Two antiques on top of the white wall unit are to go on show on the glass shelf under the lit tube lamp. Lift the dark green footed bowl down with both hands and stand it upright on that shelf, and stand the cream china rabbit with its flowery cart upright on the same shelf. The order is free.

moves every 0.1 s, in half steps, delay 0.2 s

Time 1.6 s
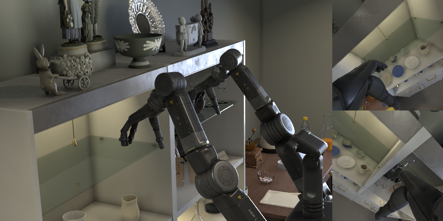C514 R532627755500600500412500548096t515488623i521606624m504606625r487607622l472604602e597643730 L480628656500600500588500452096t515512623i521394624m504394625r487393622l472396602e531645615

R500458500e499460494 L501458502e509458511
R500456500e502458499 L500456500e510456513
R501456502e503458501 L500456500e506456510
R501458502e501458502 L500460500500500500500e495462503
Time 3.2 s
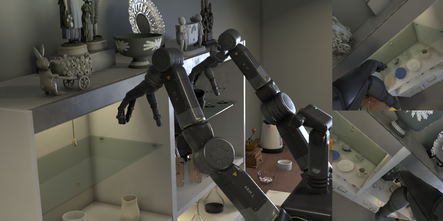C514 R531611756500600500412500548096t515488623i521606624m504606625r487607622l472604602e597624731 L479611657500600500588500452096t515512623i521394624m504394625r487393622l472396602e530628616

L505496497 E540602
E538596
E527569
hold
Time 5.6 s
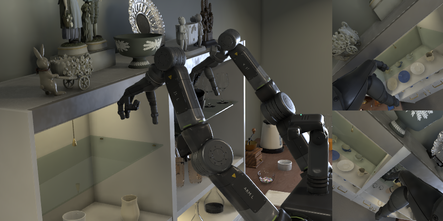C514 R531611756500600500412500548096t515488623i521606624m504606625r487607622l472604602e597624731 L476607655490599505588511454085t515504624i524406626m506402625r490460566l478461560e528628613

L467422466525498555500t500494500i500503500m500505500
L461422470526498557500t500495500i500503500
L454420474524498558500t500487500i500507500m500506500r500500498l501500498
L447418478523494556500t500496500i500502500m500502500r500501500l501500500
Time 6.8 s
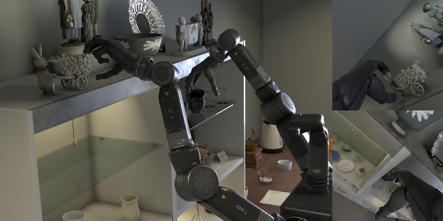C514 R531611755500600500412500548096t515488623i521606624m504606625r487607622l472604602e598623732 L447563642411534531532594488065t515493624i524413625m506413625r490460566l479461560e517639595

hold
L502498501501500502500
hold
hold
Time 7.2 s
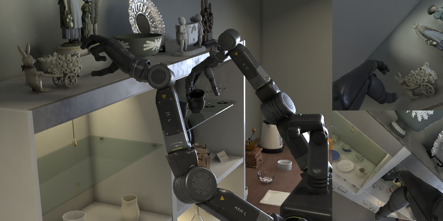C514 R531611755500600500412500548096t515488623i521606624m504606625r487607622l472604602e598623732 L445560641409528531526596491065t515493624i524413625m506413625r490460566l479461560e516641596

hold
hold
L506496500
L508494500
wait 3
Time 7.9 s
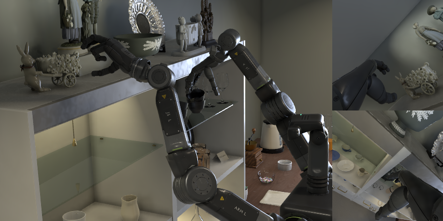C514 R531611755500600500412500548096t515488623i521606624m504606625r487607622l472604602e598623732 L446560641409528531526596491065t515493624i524413625m506413625r490460566l479461560e516641595

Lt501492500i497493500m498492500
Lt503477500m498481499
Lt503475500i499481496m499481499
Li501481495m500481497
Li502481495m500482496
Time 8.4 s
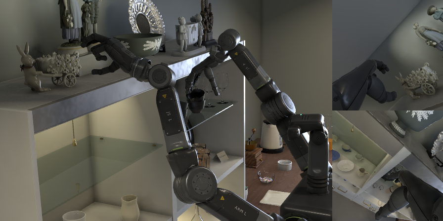C514 R531611755500600500412500548096t515488623i521606624m504606625r487607622l472604602e598623732 L446560641409528531526596491064t516486625i522408625m504405625r490460566l479461560e516640595

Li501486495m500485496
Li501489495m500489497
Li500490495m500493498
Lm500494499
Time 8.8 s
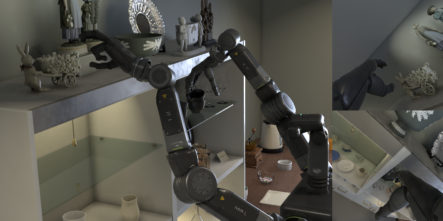C514 R531611755500600500412500548096t515488623i521606624m504606625r487607622l472604602e598623732 L446560641409528531526596491070t518468624i523386620m504381622r490460566l479461560e516640595

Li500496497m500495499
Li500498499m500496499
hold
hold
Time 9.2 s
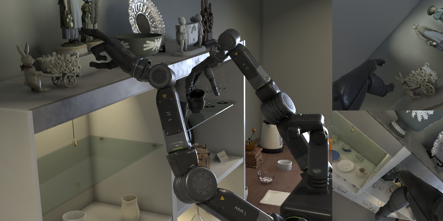C514 R531611755500600500412500548096t515488623i521606624m504606625r487607622l472604602e598623732 L446560641409528531526596491078t518467624i523376615m504372619r490460566l479461560e516640595

L493506512m500499500
L483516526499500502500
L472524538499500504500i500499499
L469528543500500506500
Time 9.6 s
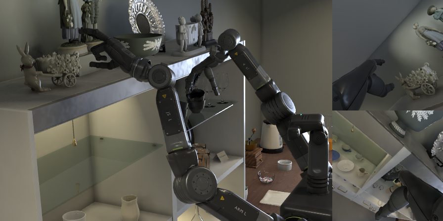C514 R531611755500600500412500548096t515488623i521606624m504606625r487607622l472604602e598623732 L445561642409528531526596491080t518467624i523374614m504370619r490460566l479461560e515641596

L465530544500500506500
L465530544498500507500
L465530542
L465528542499500504500i501497498
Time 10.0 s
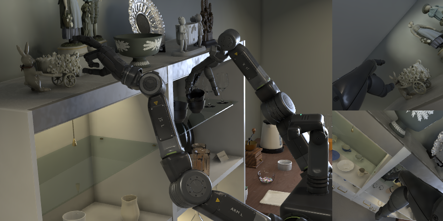C514 R531611756500600500412500548096t515488623i521606624m504606625r487607622l472604602e598624732 L438567651408524531523597491080t518467624i523376615m504370619r490460566l479461560e512645600

L461524535499498504500
L458516526
L463510516501500502500
L474506510
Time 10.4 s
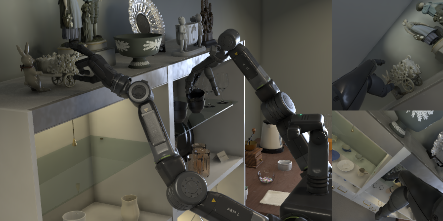C514 R531611755500600500412500548096t515488623i521606624m504606625r487607622l472604602e598623732 L430573659407522530520598490080t518467624i524375614m504370619r490460566l479461560e510648606

L489502504
L498498501
hold
hold
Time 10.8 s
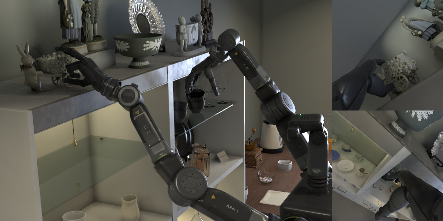C514 R531611756500600500412500548096t515488623i521606624m504606625r487607622l472604602e598623732 L423575662407521530519598490081t518467624i524374614m504370619r490460566l479461560e511647610

hold
L502498499
L496498501
L495498504
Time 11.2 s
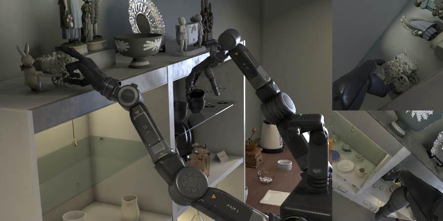C514 R531611755500600500412500548096t515488623i521606624m504606625r487607622l472604602e598623732 L423575662407521530519598490081t518467624i524374614m504370619r490460566l479461560e511647611

L493498504
L493498504
L492498502
L495498504
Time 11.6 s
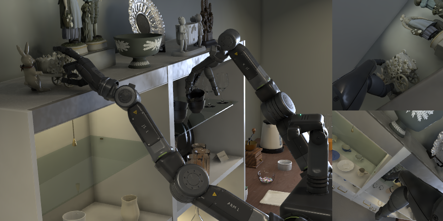C514 R531611755500600500412500548096t515488623i521606624m504606625r487607622l472604602e598623732 L421575662407521530519598490081t518467624i524374614m504370619r490460566l479461560e512646613

L493498504
L492498502
L493498504
L494498502
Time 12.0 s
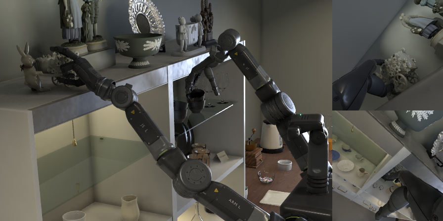C514 R531611755500600500412500548096t515488623i521606624m504606625r487607622l472604602e598623732 L418575663407521530519598490081t518467624i524374614m504370619r490460566l479461560e514644616

L499498502e524480524
Le515488514
hold
hold
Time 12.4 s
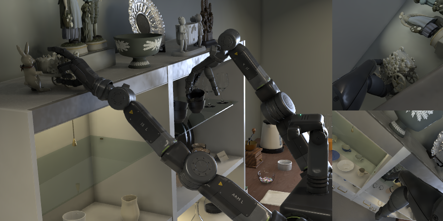C514 R531611756500600500412500548096t515488623i521606624m504606625r487607622l472604602e598623732 L417575664407521531519598490081t518467624i524374614m504370619r490460566l479461560e519640621

hold
hold
Lt500496500i499505503m500506503
Lt501492498i498506503
Lt501491498i499506503m499507503
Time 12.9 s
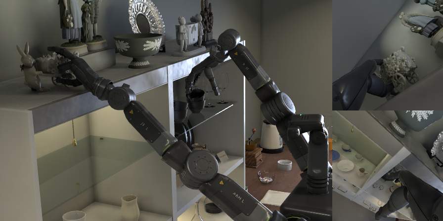C514 R531611755500600500412500548096t515488623i521606624m504606625r487607622l472604602e598623731 L416575664407521530519598490081t518467624i524374614m504370619r490460566l479461560e520639621

Lt501490498i501506504m499507503
Lt501491498m499507502
Lm500507503
Lm500507503
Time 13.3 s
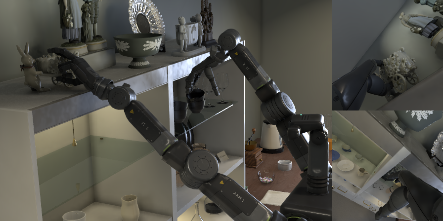C514 R531611756500600500412500548096t515488623i521606624m504606625r487607622l472604602e598623731 L417575664407521530519598490070t518464624i523380617m503378623r490460566l479461560e520639621

Lt501493498i500505503m500507502
Lm500507502
Lm500507502
hold
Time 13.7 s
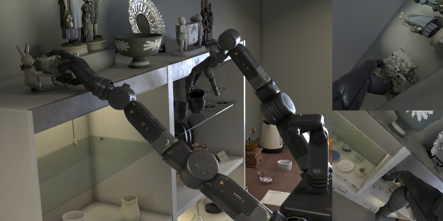C514 R531611756500600500412500548096t515488623i521606624m504606625r487607622l472604602e598624731 L417575664407521530519598490064t519462624i524380618m503387626r490460566l479461560e520639621

hold
Lm500513502
hold
Lm500513501
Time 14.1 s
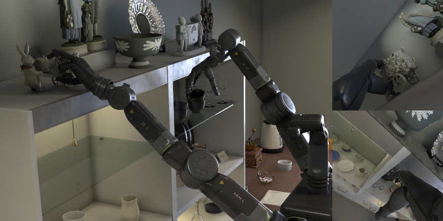C514 R531611756500600500412500548096t515488623i521606624m504606625r487607622l472604602e598624731 L417575664407521530519598490062t519463625i524380618m503393628r490460566l479461560e520639621

Li500504502m501513501
Lt501491497m501513501
Lm502513501
hold
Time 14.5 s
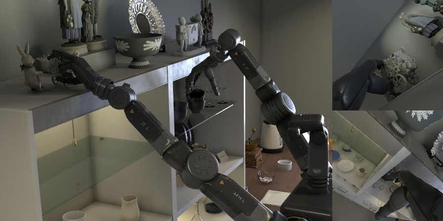C514 R531611755500600500412500548096t515488623i521606624m504606625r487607622l472604602e598623731 L417575664407521530519598490059t519464625i524381618m503399628r490460566l479461560e520639621

Lt501483495i497510505m501507500
Lt501482494i497511505m501513500
hold
hold
Lt502481494i500507503
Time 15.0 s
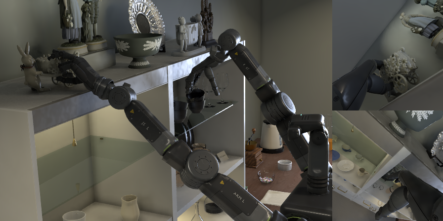C514 R531611755500600500412500548096t515488623i521606624m504606625r487607622l472604602e597624731 L417574664407521531519598490057t519464625i523383619m503401628r490460566l479461560e520639621

hold
hold
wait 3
L496502501501500502500
L496500501501500504500
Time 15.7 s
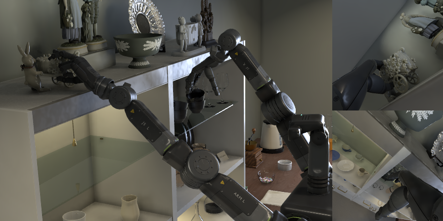C514 R531611755500600500412500548096t515488623i521606624m504606625r487607622l472604602e597624731 L417574664407521531519598490057t519465626i523383619m503403628r490460566l479461560e520639621

L499498502502500506500e494508500
L499496502500500508500e494508500
L502492499e498504499
L506490498e499500496
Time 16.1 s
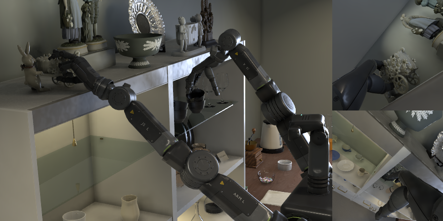C514 R531611755500600500412500548096t515488623i521606624m504606625r487607622l472604602e597624731 L417574664407519531517598491057t519466626i523385620m503404628r490460566l479461560e519639621

L513486496
L521484494
L527482492i499507503m501508500
L526484490m501508500
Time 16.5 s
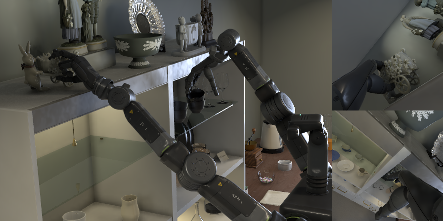C514 R531611756500600500412500548096t515488623i521606624m504606625r487607622l472604602e598623731 L418573664407517531515598491056t520468627i523387621m503407628r490460566l479461560e518640620

L519488494m501509500
Lm501510500
L505498503501500502500
hold
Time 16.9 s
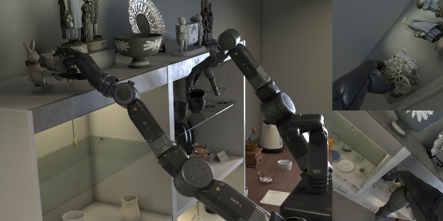C514 R531611755500600500412500548096t515488623i521606624m504606625r487607622l472604602e598623731 L421571662406517531515598491055t520468627i523389622m503408628r490460566l479461560e516642615

hold
hold
hold
L508494498
L510494497
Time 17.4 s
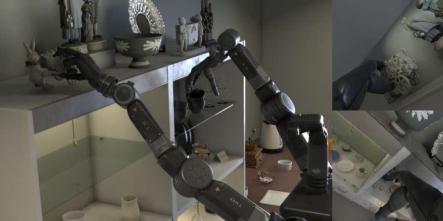C514 R531611756500600500412500548096t515488623i521606624m504606625r487607622l472604602e598623731 L421571663406517531514599491055t520468627i523389622m503409628r490460566l479461560e515642615

hold
hold
L504498499
hold
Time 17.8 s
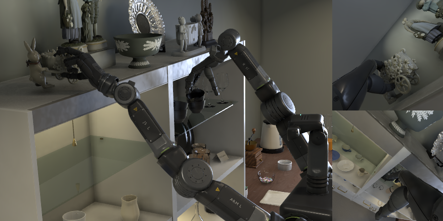C514 R531611755500600500412500548096t515488623i521606624m504606625r487607622l472604602e598623731 L421570662406516531514599491055t520468627i523389622m503409628r490460566l479461560e515643614

hold
L518492490500500500500
L532488482499500498500
L546484471498500499500
L556484464497500497500
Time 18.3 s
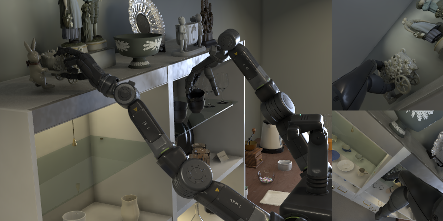C514 R531611756500600500412500548096t515488623i521606624m504606625r487607622l472604602e598623731 L422570662406517531515598491055t520468627i523389622m503409628r490460566l479461560e514643613

L568486454494498495500
L575488445494498495500
L582492439494498495500e500506427
L584498434494498494500
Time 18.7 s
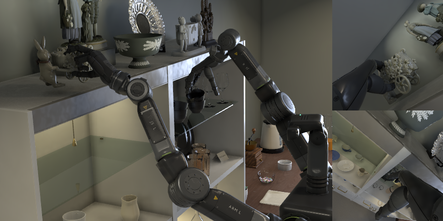C514 R531611755500600500412500548096t515488623i521606624m504606625r487607622l472604602e598623731 L432568655407520530517598488054t520468627i523389622m503409628r490460566l479461560e512646602

L586512434
L584526441499498498500
L573550459
L562574477499498498500e496550432
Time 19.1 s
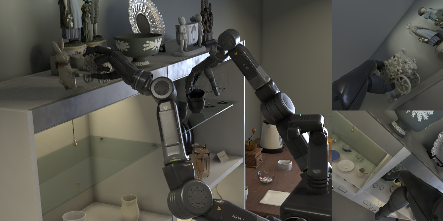C514 R531611755500600500412500548096t515488623i521606624m504606625r487607622l472604602e597624731 L449569641407524527521597485054t520468627i523389622m503409628r490460566l479461560e512649587

L540592494499496498500e496556439
L521600506500494500500
L505606511500494500500
L496606507500494500500
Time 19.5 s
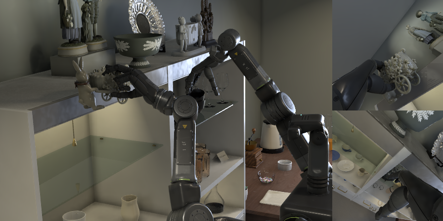C514 R531611755500600500412500548096t515488623i521606624m504606625r487607622l472604602e598623732 L461584634406524525521597486054t520468627i523389622m503409628r490460566l479461560e511659572

L489604505499494498500
L483602507499492498500e505548469
L475600514500490500500
L467594521500488500500
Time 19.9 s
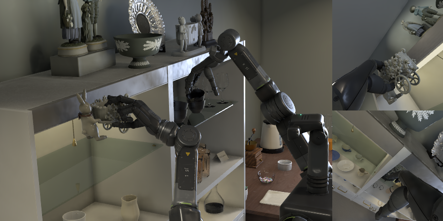C514 R531611755500600500412500548096t515488623i521606624m504606625r487607622l472604602e598623732 L460606635405524521522597487054t520468627i523389622m503409628r490460566l479461560e510672565

L457588530500486500500
L451582538498482501500
L441574547498482501500e475524547
L436564551500482500500
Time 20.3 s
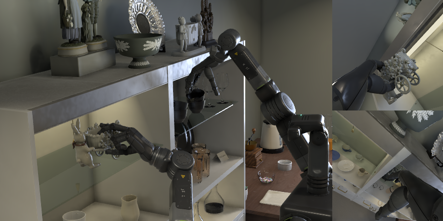C514 R531611755500600500412500548096t515488623i521606624m504606625r487607622l472604602e597624731 L453627638404525513523597489054t520468627i523389622m503409628r490460566l479461560e509681563

L436552549500484500500
L441544545500488500500
L447532537501492502500
L453522531e488506541
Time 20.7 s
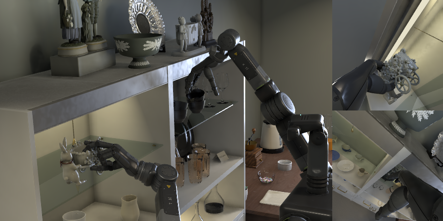C514 R531611756500600500412500548096t515488623i521606624m504606625r487607622l472604602e598624731 L439642648403525500525596491054t520468627i523389622m503409628r490460566l479461560e504687574

L461512524501498502500e493500531
L474506518
L488502510
L499498504
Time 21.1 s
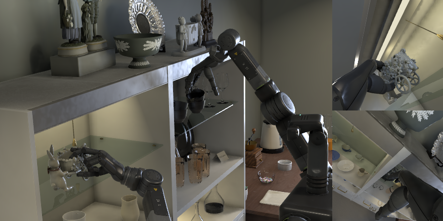C514 R531611755500600500412500548096t515488623i521606624m504606625r487607622l472604602e598623732 L428648655403525496525596493054t520468627i523389622m503409628r490460566l479461560e501689583

hold
hold
hold
hold
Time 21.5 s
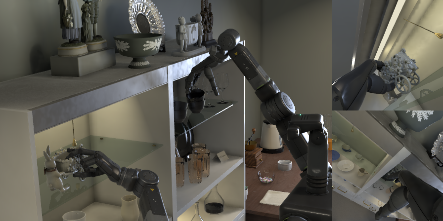C514 R531611755500600500412500548096t515488623i521606624m504606625r487607622l472604602e598623732 L426648656403525497525596493054t520468627i523389622m503409628r490460566l479461560e501689585

hold
L502496501
hold
L502496501
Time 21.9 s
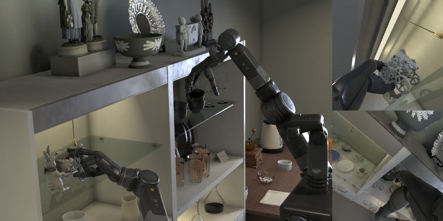C514 R531611755500600500412500548096t515488623i521606624m504606625r487607622l472604602e598623732 L426648656403525497525596493054t520468627i523389622m503409628r490460566l479461560e501689585

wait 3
L504496501
L504500501
L504504501
L504506501
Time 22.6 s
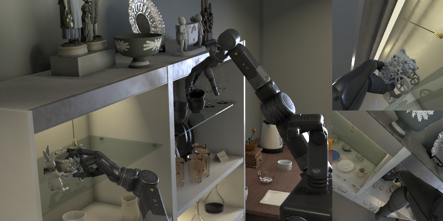C514 R531611755500600500412500548096t515488623i521606624m504606625r487607622l472604602e598623732 L425649656403525497525596493054t520468627i523389622m503409628r490460566l479461560e501689585

L504506501
L504506501
L504506501
L504496501
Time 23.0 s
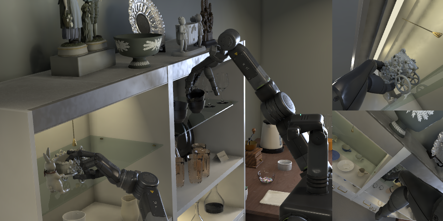C514 R531611755500600500412500548096t515488623i521606624m504606625r487607622l472604602e598623732 L425650656403525497525596493054t520468627i523389622m503409628r490460566l479461560e501690585

L502494501
hold
hold
hold
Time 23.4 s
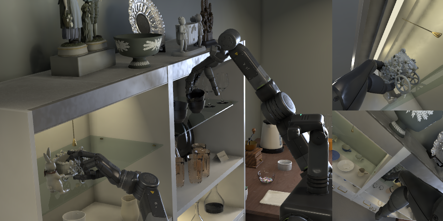C514 R531611755500600500412500548096t515488623i521606624m504606625r487607622l472604602e598623732 L426651656403525497525597493054t520468627i523389622m503408628r490460566l479461560e501690585

hold
Lt498505499i501494497m500490500
Lt498510499i502495498m500488499
Lt500508498i503495498m500487499
L502498501500498500500t500511498i502495497m500487498
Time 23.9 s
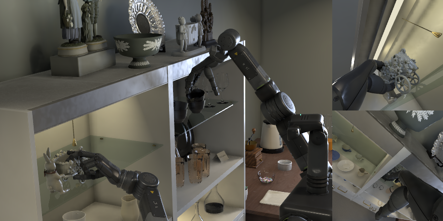C514 R531611755500600500412500548096t515488623i521606624m504606625r487607622l472604602e598623732 L426650656403525497525596493056t520469626i523389622m503408628r490460566l479461560e501690585

L502500501t498509498i500495497m501487497
Lt497504500i499495497m501487497
Lt497498500i498495497m501488496
Li499495497m501488495
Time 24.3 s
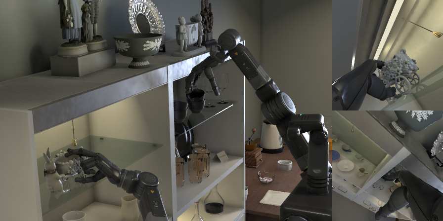C514 R531611755500600500412500548096t515488623i521606624m504606625r487607622l472604602e598623732 L426650656403525496525597493079t518481624i525384620m503390626r490460566l479461560e501690585

L504498499m500488495
Lt500498500i500495497m500489494
Li500495497m500492496
Lm500493497
